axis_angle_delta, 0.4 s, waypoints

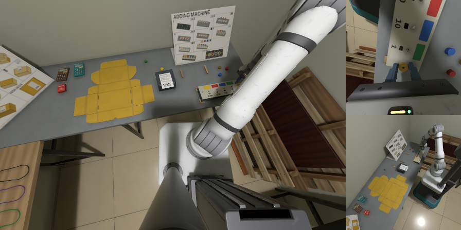R 443 -299 53, -1 1 -100, 87 50 0, 31. Base. Camera -20 149 696, 36 -1 -93, -1 -100 0

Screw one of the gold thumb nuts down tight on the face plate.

position: 0.0 0.0 0.1; rotation: 0.00 -0.23 -0.97 2.0; gripper: 0.0
base: 0.0 0.0 0.0
